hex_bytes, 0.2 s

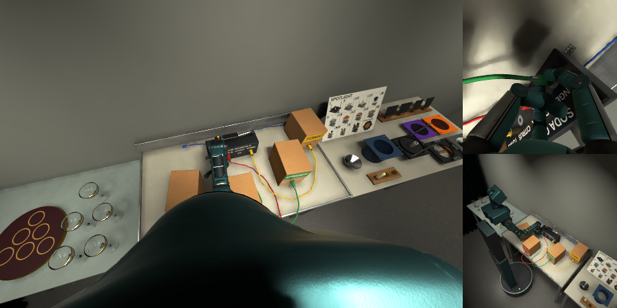R -77 805 423, -14 87 47, -25 -49 84, 24, tips 0 30 106, 14 8 153, -13 7 152. Base. Camera 1708, 0 86 51, 100 0 0

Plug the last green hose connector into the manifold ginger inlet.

800800800800800800F06800800800800800800800800800800800800
